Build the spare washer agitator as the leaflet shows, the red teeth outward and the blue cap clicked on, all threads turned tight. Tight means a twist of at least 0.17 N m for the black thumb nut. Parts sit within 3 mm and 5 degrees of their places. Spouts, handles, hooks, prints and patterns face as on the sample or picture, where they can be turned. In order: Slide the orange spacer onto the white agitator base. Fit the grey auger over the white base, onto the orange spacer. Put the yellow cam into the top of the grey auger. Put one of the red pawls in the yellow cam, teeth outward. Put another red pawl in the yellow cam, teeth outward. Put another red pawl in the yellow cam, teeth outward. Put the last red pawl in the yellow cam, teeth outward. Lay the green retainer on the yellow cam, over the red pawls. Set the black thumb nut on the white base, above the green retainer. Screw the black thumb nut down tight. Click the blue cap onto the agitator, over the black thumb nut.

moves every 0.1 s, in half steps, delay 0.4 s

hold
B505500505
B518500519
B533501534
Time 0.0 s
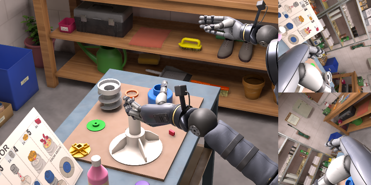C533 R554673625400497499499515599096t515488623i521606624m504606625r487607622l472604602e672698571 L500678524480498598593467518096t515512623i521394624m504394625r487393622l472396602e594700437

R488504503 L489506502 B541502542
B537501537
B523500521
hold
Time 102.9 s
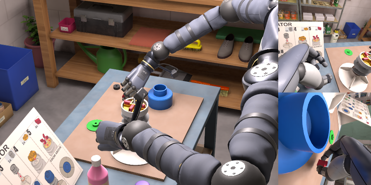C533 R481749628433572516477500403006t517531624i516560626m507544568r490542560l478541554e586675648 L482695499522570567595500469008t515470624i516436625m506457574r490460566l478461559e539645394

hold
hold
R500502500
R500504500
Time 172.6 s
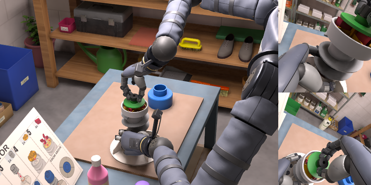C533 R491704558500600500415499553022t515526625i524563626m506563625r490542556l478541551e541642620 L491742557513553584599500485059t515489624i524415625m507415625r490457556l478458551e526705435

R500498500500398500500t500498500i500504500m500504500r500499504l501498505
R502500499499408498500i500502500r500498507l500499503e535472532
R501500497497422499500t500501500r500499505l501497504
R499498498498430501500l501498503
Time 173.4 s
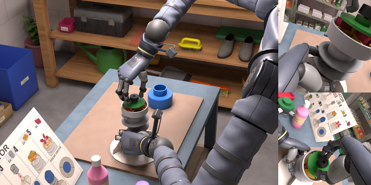C533 R491704558500600501423501437035t515522625i524571626m506571625r490540563l479538557e555635636 L491742557513553584599500485059t516489624i524415625m507415625r490457556l478458551e527705435

R501502502502420499500
R500500500500410500500
R501500497500402500500
R501500497500398500500e446510431
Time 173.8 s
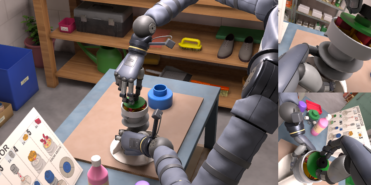C533 R491704558500600500462500407034t515522625i524571626m506571625r490540566l479539559e554645636 L491742557513553584599500485059t516489624i524415625m507415625r490457556l478458551e527705435

R500500500500396500500
R500500500502404499500
R500502500502420499500
R500500500503444501500
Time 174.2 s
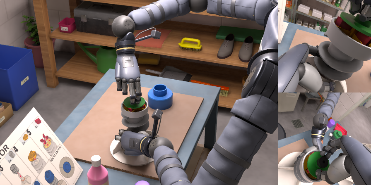C533 R491704558500600500521500402034t515522625i524571626m506571625r490540566l479539559e548651629 L491742557513553584599500485059t516489624i524415625m507415625r490457556l478458551e527705435

R499500503503472501500
Re495492491
hold
R500500500
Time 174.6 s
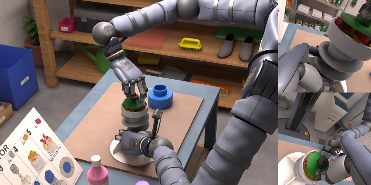C533 R491704558500600499575499434034t515522625i524571626m506571625r490540566l479539559e537652612 L491742557513553584599500485059t516489624i524415625m507415625r490457556l478458551e527705435

R500500500500502500500t500506500i500494500m500495500
R500500500500504500500
R500500500500516500500t500506500i500494500m500495500
R500500500500536500500t500505500i500494500m500495500
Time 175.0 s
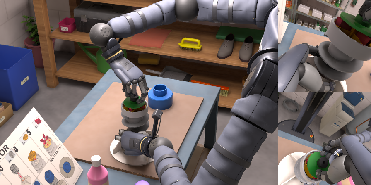C533 R491704558500600500580500440034t515522625i524571626m506571625r490540566l479539559e536651609 L491742557513553584599500485059t516489624i524415625m507415625r490457556l478458551e527705435

R500500500500562500500t500500499i500494500m500495500e529504555
R501502502498584501500i500499500m500498500
R499502503499598503500t501507498i499497499m500498499e556492586
R499500503500604500500t502514497i498495498m500497498r500500497l500500498
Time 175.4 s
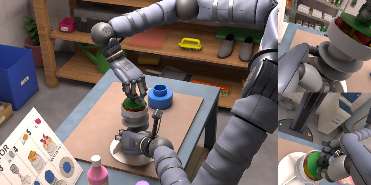C533 R491704558500600500571500430023t515527625i524565626m506566625r490540566l479539559e537651612 L491742557513553584599500485059t516489624i524415625m507415625r490457556l478458551e527705436

R498500501498600501500t502517496i498492497m500494497l501500497
R498500501498594501500m500493497r500500497e545468551
R500498500498588501500i499491497r500500497l501501498e535442536
R499498498498578501500t502514496l501501498
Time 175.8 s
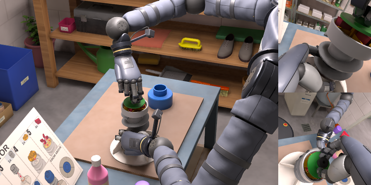C533 R491704558500600501512501401021t514528624i524564626m506565626r490540565l478539559e547650628 L491742557513553584599500485059t516489624i524415625m507415625r490457556l478458551e527705435

R499498498498568501500r500500497l500500498
R500498500498566501500r500500497l500500498
R500500500500568500500e503488501
R497500499500572500500r500501497l500501498
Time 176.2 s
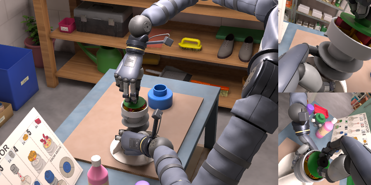C533 R491704558500600500450500413020t515529624i524564625m507565625r490540561l479540555e555640636 L491742557513553584599500485059t516489624i524415625m507415625r490457556l478458551e527705435

R498498501500576500500
R498500501500586500500
R497500499500598500500r500501499l500501499
R497498499498604501500e448510444
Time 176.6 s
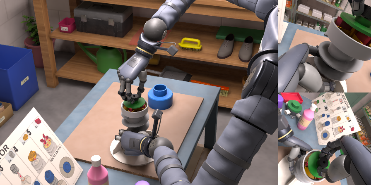C533 R491704558500600500419500442020t514529624i524564625m507565625r490540559l479540553e556636637 L491742557513553584599500485059t516489624i524415625m507415625r490457556l478458551e527705435

R496500502498602501500
R496500502500588500500r500501499e451504433
R498498501502568499500
R498498501502538499500
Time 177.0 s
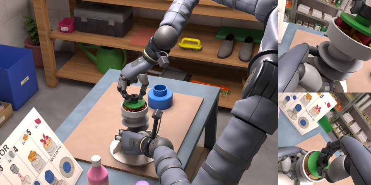C533 R491704558500600500401500513020t515529624i524564625m507565625r490542557l478542551e547639628 L491742557513553584599500485059t516489624i524415625m507415625r490457556l478458551e527705435

R498500501500514500500
R499498503
hold
Rt502511497i499495498m499495498
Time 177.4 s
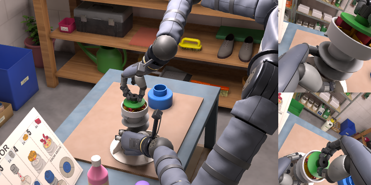C533 R491704558500600500419500558020t514528624i524563625m507564625r490543556l478542551e540641618 L491742557513553584599500485059t516489624i524415625m507415625r490457556l478458551e527705435

R498500501502498499500t501504499i500498499m500498499
R499500503502492499500t500499500i500501500m500501500
R499498503500472500500t500498500i500502500m501503500
R500500500500450500500t500498500i500504500m500504500
R500502500500424500500t500497500i500505500m500505500e540492556
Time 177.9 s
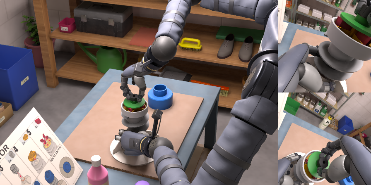C533 R491704558499600500419500559021t514528624i524563625m506564625r490543556l478542551e540641618 L491742557513553584599500485059t516489624i524415625m507415625r490457556l478458551e527705435

R500500500500406500500t500496500i500506500m500505500r500500503l501498502
R502500499499398498500t501498500r500499504l500499503e553490562
R502500499499400498500i499503500r500498507l500498506
R502500499498410501500r500499504e535474532
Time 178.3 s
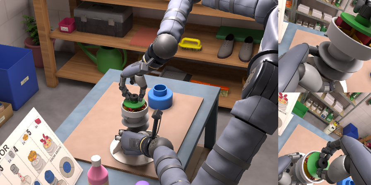C533 R491704558500600500409499542026t514525624i524565625m507567625r490543556l478542551e543640622 L491742557513553584599500485059t516489624i524415625m507415625r490457556l478458551e527705435

R502502499498422501500r499501503l500500503
R499498498497430499500r500500502l501500502
R497498499497434499500r500499503
R498500501498436501500e500536504
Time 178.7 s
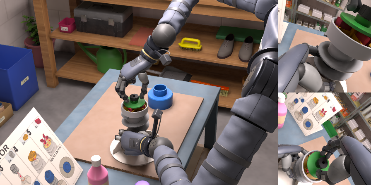C533 R491704558500600501406501466034t515522624i524571625m507571625r490541562l478540556e554636635 L491742557513553584599500485059t516489624i524415625m507415625r490457556l478458551e527705435

R500500500501436502500l500500501e497570504
R500502500500426500500e488588490
R500502500500414500500
R500500500500404500500
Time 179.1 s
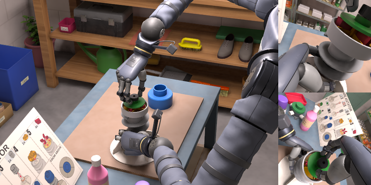C533 R491704558500600500435500424035t515522624i524572625m507572625r490541565l479539559e555638636 L491742557513553584599500485059t516489624i524415625m507415625r490457556l478458551e527705435

R502500499500400500500
R502502499500398500500
R500500500501396502500
R500500500503406501500e447480420
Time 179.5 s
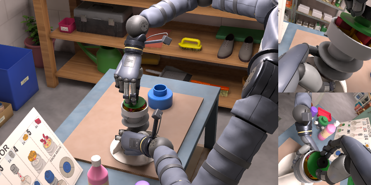C533 R491704558500600500486500401035t515522624i524572625m507572625r490540566l478539559e550652631 L491742557513553584599500485059t516489624i524415625m507415625r490457556l478458551e527705435

R500500500503424501500
R500500500503450501500
R501500502502478499500
hold
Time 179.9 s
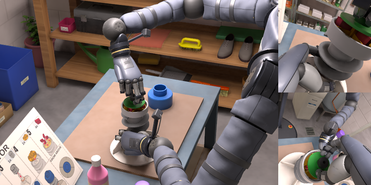C533 R491704558500600499557499418035t515522624i524572625m507572625r490540566l478539559e539653616 L491742557513553584599500485059t516489624i524415625m507415625r490457556l478458551e527705435

hold
hold
R499500498500502500500t500505500i500496500m500496500
R499500498500508500500
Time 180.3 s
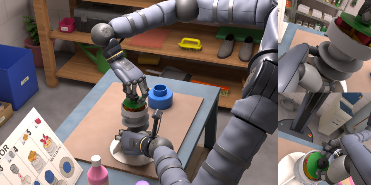C533 R491704558500600500579500438035t515522624i524572625m507572625r490540566l478539559e536652610 L491742557513553584599500485059t516489624i524415625m507415625r490457556l478458551e527705435

R500502500500528500500i500496500m500496500
R501502502501552502500t500504500i500496500m500496500e522500547
R499500503501576502500t500499500i500496500m500496500
R499498503498592501500i500496500m500496500
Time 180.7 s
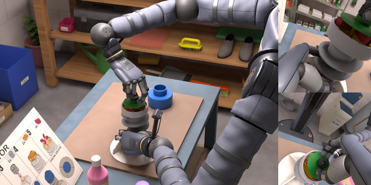C533 R491704558500600500577500436028t515526624i524569625m507569625r490540566l478539559e536652610 L491742557513553584599500485059t516489624i524415625m507415625r490457556l478458551e527705435

R500500500498600501500i500501500m500498500e558494580
R498500501498602501500t501507499i500499500
R498500501498596501500t501513497i499497499m499496498r500500497l501500498
R500500500498590501500t501516496i499494498m499494497e538452543
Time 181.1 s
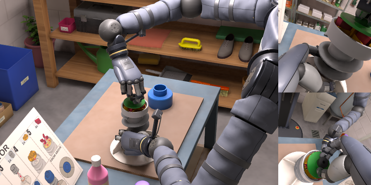C533 R491704558500600501536501407024t515526624i524565625m507565625r490540566l478539559e544653623 L491742557513553584599500485059t516489624i524415625m507415625r490457556l478458551e527705435

R500498500498582501500i499494498r500500497l501500497
R499498498498574501500i499493499m500494498r500500497e516440514
R499498498498568501500t502513497r500500497l500500498
R499498498500570500500i499494498r500500497l500500498e504486503
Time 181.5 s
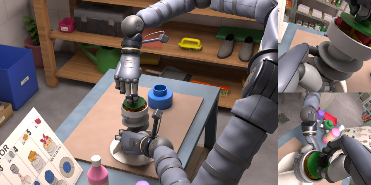C533 R491704558500600501467501406021t514528624i523565625m506564625r490540564l479539558e554646635 L491742557513553584599500485059t515489624i524415625m507415625r490457556l478458551e527705435

R499500498500574500500r500500497l500501498
R497500499500578500500
R497500499500586500500r500501497l500501498
R497500499500596500500
